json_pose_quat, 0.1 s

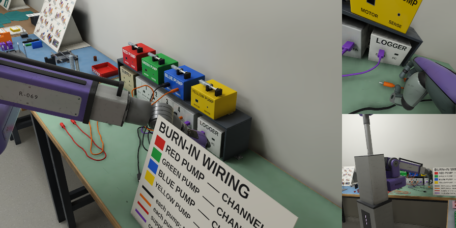R 681 -9 841, 1 22 -97, 100 -1 0, 6, tips 18 30 104, 18 67 105, 6 36 87, -9 31 79, -18 32 70. Base. Camera 443 -879 1530, 16 84 -51, 98 -19 -1
{"arm": {"position": [0.681, -0.009, 0.841], "rotation": [0.077, -0.707, -0.698, -0.081], "gripper": 0.006, "thumb": [0.018, 0.030, 0.104], "index": [0.018, 0.067, 0.105], "middle": [0.006, 0.036, 0.087], "ring": [-0.009, 0.031, 0.079], "little": [-0.018, 0.032, 0.070]}, "base": [0.000, 0.000, 0.000]}

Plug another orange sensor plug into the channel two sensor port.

{"arm": {"position": [0.682, -0.001, 0.824], "rotation": [0.099, -0.696, -0.704, -0.096], "gripper": 0.007, "thumb": [0.018, 0.030, 0.105], "index": [0.017, 0.067, 0.106], "middle": [0.006, 0.036, 0.086], "ring": [-0.009, 0.031, 0.078], "little": [-0.018, 0.033, 0.071]}}
